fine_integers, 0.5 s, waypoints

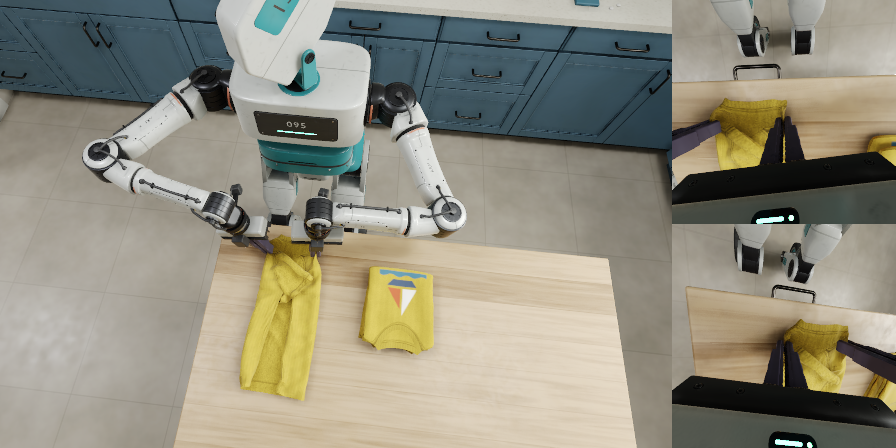R 377 -72 18, 0 29 -96, 2 96 29, 4. L 372 65 17, 1 -7 -100, -12 99 -8, 5. Base. Camera 771 170 1155, -40 -5 -92, -11 99 0
37722,-7175,1779,-338,-31057,-4654,400,37173,6547,1729,-1848,31258,-1177,453,0,0,0

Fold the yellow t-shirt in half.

37750,-7279,2189,-1339,-30753,-5108,0,37274,6721,2223,-2554,31308,-1865,0,-6,-1,-2
